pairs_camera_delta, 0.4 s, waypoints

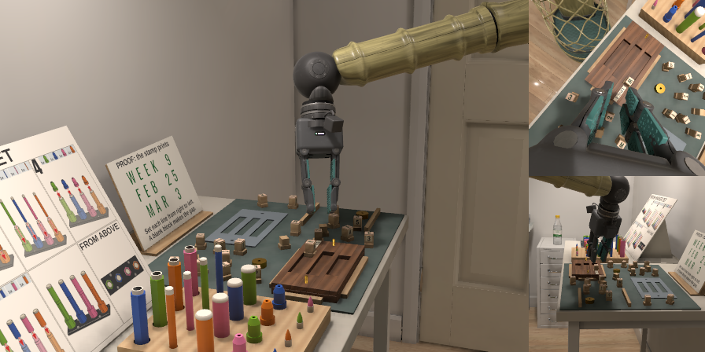R 99 46 1148, 2 99 -15, -100 2 0, 24. Camera 1236, -3 -96 -27

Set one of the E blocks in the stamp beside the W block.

position x=+35 y=-21 z=+88 rotation rx=-1.2 ry=-28.9 rz=-8.7
